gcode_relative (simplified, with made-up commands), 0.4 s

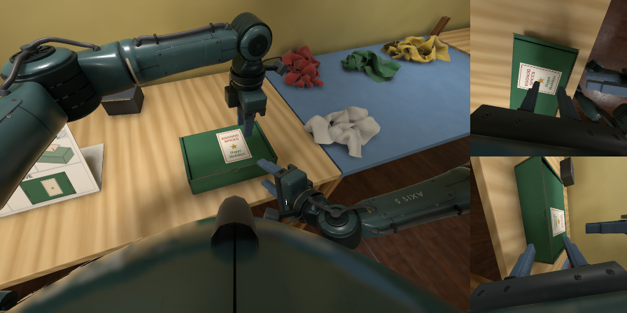R 385 -75 96, 78 48 -40, 34 22 92, 54. L 483 -24 164, -1 1 -100, -95 -30 0, 34. Base. Head 0 52. Camera 104 0 525, 62 0 -79, 0 -100 0

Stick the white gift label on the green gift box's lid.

T1 G91 G1 X4.2 Y-30.5 Z37.6 A0.0 B0.0 C0.0 S70.3
T2 G91 G1 X24.9 Y7.1 Z43.2 A-0.2 B0.0 C0.0 S92.5
